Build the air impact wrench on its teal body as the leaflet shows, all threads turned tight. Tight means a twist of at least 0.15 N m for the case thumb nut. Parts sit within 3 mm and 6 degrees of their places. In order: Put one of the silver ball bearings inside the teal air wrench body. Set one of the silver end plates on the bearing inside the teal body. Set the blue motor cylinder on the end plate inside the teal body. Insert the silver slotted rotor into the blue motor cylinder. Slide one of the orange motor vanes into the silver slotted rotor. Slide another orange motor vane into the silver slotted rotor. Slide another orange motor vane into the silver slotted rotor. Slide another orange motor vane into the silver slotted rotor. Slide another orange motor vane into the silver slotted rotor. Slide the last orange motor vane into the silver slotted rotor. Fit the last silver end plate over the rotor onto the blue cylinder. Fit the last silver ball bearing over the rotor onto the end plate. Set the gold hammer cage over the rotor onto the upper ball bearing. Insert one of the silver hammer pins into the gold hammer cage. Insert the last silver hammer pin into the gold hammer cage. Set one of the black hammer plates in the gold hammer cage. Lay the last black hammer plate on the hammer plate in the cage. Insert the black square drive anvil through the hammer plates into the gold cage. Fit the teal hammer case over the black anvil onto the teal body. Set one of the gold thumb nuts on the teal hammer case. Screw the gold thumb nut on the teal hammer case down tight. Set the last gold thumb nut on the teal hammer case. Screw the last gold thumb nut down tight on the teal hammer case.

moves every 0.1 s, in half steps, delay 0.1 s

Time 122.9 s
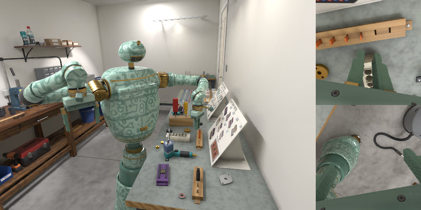C517 R421575429500600500421500438110e357547453 L562631530500600500444500417014e582564598

L512524511500462500500
L510528507500462500500
L506530505500464500500
L503518504500478500500
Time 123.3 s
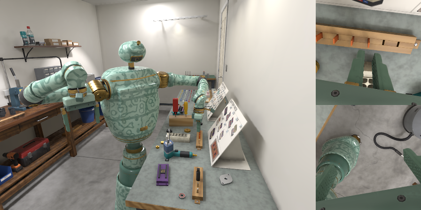C517 R421575429500600500421500438110e357547453 L564637532500600500470500405014e582565601

L499506502500492500500
hold
hold
L500514500
